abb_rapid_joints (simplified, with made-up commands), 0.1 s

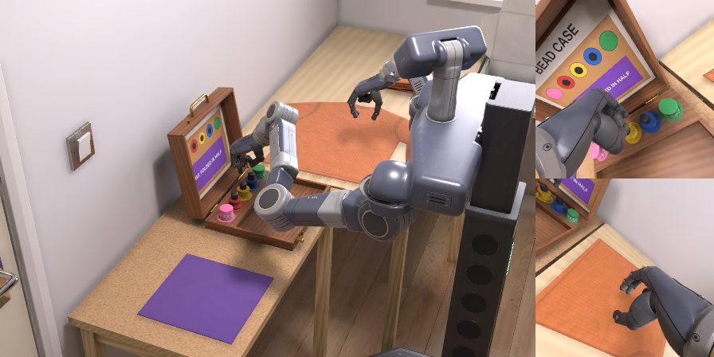R joints 96 54 -41 106 68 -104 -15, 338 -488 913, 0 0 -100, 100 0 0, 40, tips 15 19 124, 24 74 125, 6 75 125, -10 40 66, -22 39 60. L joints -15 72 -58 61 24 -89 61, 575 -131 860, 0 0 -100, -100 0 0, 0, tips 21 -44 80, 15 -65 128, 6 -43 75, -10 -40 67, -22 -39 60. Torso joints 454. Base. Camera -209 1527 2030, 33 -77 -55, -92 -40 0
T_ROB_R: MoveAbsJ [95.7,54.4,-40.6,106.5,68.1,-104.1,-15.2], v10, fine, tool0;
T_ROB_R: g_MoveTo 40.2;
T_ROB_R: Set_thumb [15.3,19.1,124.1];
T_ROB_R: Set_index [23.6,74.0,125.2];
T_ROB_R: Set_middle [6.0,74.5,125.0];
T_ROB_R: Set_ring [-10.0,40.2,65.8];
T_ROB_R: Set_little [-21.5,39.2,59.5];
T_ROB_L: MoveAbsJ [-15.0,72.2,-58.2,60.6,24.4,-89.4,61.0], v10, fine, tool0;
T_ROB_L: g_MoveTo 0.0;
T_ROB_L: Set_thumb [20.9,-44.1,80.3];
T_ROB_L: Set_index [14.5,-65.0,128.1];
T_ROB_L: Set_middle [6.1,-43.4,74.8];
T_ROB_L: Set_ring [-10.2,-39.9,66.5];
T_ROB_L: Set_little [-22.0,-38.7,59.5];
Set_torso [453.8];
Set_base [0.0,0.0,0.0];

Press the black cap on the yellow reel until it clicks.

T_ROB_R: MoveAbsJ [95.9,54.1,-40.8,106.4,67.9,-103.8,-15.5], v30, fine, tool0;
T_ROB_R: g_MoveTo 40.4;
T_ROB_R: Set_thumb [15.4,18.9,124.1];
T_ROB_R: Set_index [23.6,73.8,125.2];
T_ROB_R: Set_middle [6.0,74.9,124.9];
T_ROB_R: Set_ring [-10.1,40.3,65.5];
T_ROB_R: Set_little [-21.1,38.4,59.7];
T_ROB_L: MoveAbsJ [-10.8,69.4,-58.8,65.4,23.8,-89.8,60.3], v200, fine, tool0;
T_ROB_L: Set_thumb [21.2,-44.9,80.3];
T_ROB_L: Set_index [16.5,-51.6,125.5];
T_ROB_L: Set_middle [6.0,-43.1,74.9];
T_ROB_L: Set_ring [-10.1,-39.9,66.9];
Set_torso [455.4];
